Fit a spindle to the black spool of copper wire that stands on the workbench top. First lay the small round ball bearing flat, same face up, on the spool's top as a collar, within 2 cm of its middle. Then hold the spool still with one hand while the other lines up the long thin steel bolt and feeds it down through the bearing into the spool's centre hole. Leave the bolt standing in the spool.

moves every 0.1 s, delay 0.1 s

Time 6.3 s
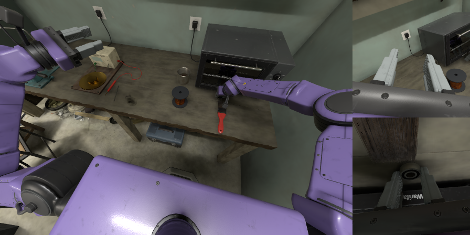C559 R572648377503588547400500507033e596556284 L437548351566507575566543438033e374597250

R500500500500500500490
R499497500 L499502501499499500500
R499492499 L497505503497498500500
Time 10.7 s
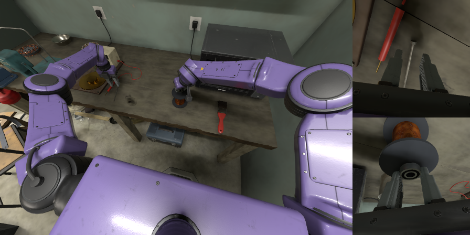C559 R506624368483588544406500465033e571544288 L399643395500600500600500502032e402569313

L500519500
L500513500
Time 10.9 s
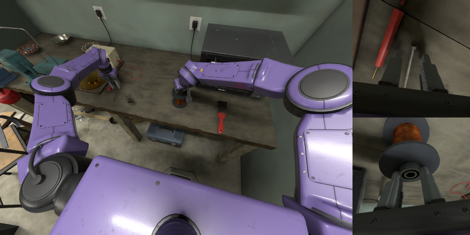C559 R506625368483588544406500465033e571545289 L399647395500600500600500503032e404572314

R500501499 L500509500
L500505500
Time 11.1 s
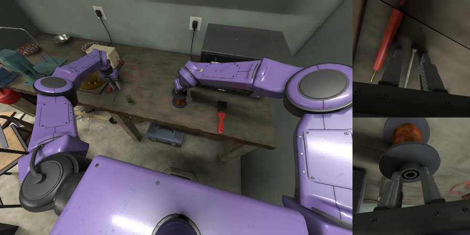C559 R506625368483588544406500465033e570545289 L399650395500600500600500503032e404573314

hold
hold
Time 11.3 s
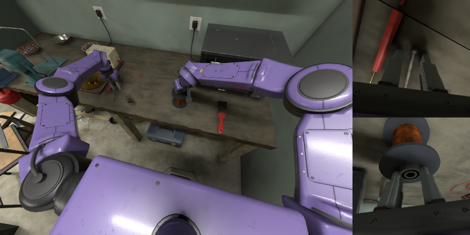C559 R506625368483588544406500465033e570545289 L399650395500600500600500503032e404573314

R500500500500500500540 L500500500500500500468
R500500500500500500540
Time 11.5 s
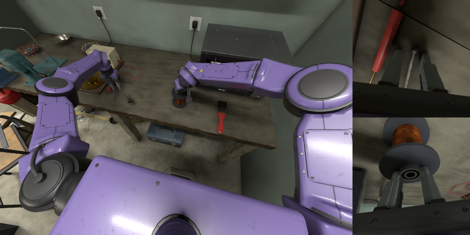C559 R506625368483588544406500465034e570545289 L399650395500600500600500503032e404574314

R500500500500500500540
R500500500500500500521
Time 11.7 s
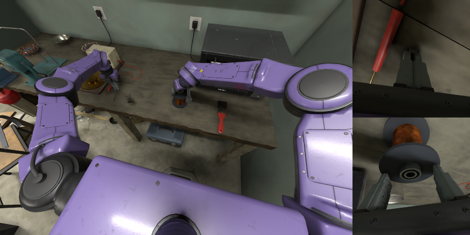C560 R506627369483588544407500464073e570546290 L399651396500600500600500504005e404575315

L500501500
hold
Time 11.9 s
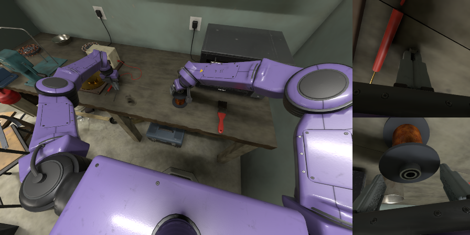C560 R506627369483588544407500464094e570546290 L399651396500600500600500504005e404575315

L500500500
R501498499499502501500 L500496500
R502496498499504503500 L501489500
R503492495497508507500 L504476499502502498500
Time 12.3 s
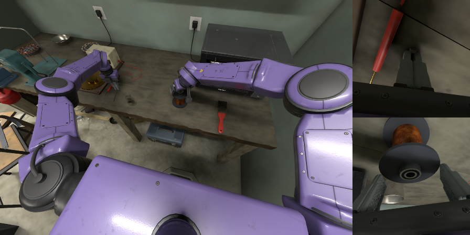C559 R506625368483588544406499466094e570545289 L399650395500600500600500503005e404573314

R504489492496512511500 L509463497504504496500
R506486490495516514500 L517453494508507492500
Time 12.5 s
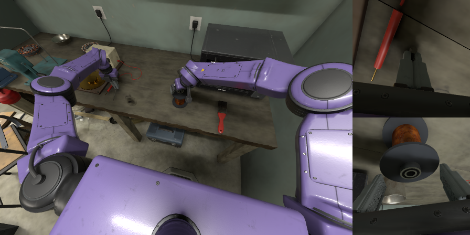C559 R507624367482588544405496470094e571544288 L400646395501600501600499502005e403572314

R506484489494518516500 L524448492511511489500
R506485489493519516500 L529447491513514487500
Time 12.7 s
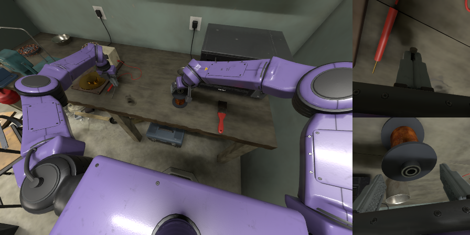C559 R507622365479588543403487478094e574543287 L402639395505600505600496498005e399568311

R506486490492519516500 L532448490514515486500
R506490492491519516500 L534451490515516485500
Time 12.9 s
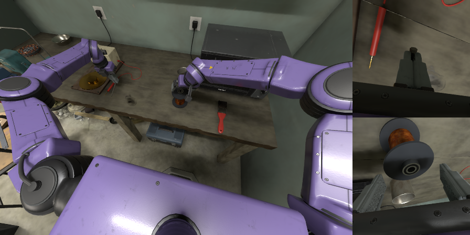C559 R508620364476587542403478489094e578542286 L407631393512599512599489490005e393565306

R507494493490518515500 L534454489515516484500
R507499495489518515500 L534457489515516484500
